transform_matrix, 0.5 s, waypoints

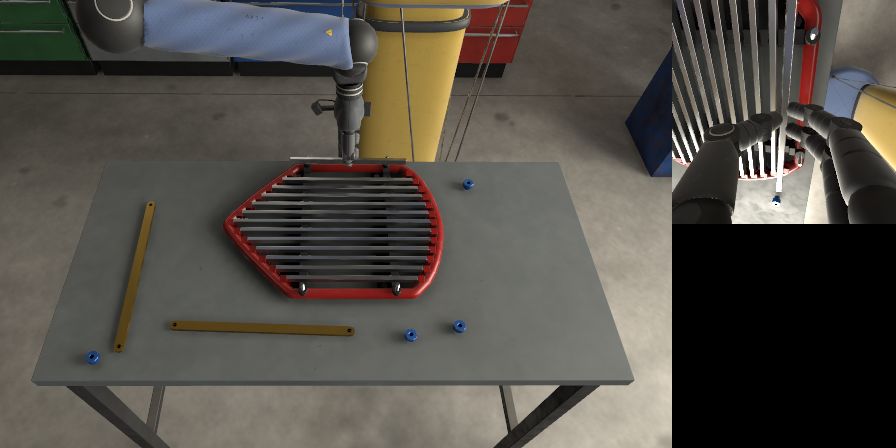R 376 -196 940, 14 2 -99, -99 2 -14, 3, tips 0 -13 176, 15 13 178, -15 13 178. Base. Camera 1266 -231 1881, -59 1 -81, -1 100 1
matrix: -0.021 -0.990 0.138 0.376 -1.000 0.024 0.017 -0.196 -0.020 -0.137 -0.990 0.940; gripper: 0.003; thumb: 0.000 -0.013 0.176; index: 0.015 0.013 0.178; middle: -0.015 0.013 0.178
base: 0.000 0.000 0.000

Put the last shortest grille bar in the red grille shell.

matrix: 0.005 -0.989 0.145 0.373 -1.000 -0.002 0.022 -0.189 -0.021 -0.145 -0.989 0.920; gripper: 0.000; thumb: 0.000 0.013 0.162; index: 0.015 -0.010 0.167; middle: -0.015 -0.010 0.167
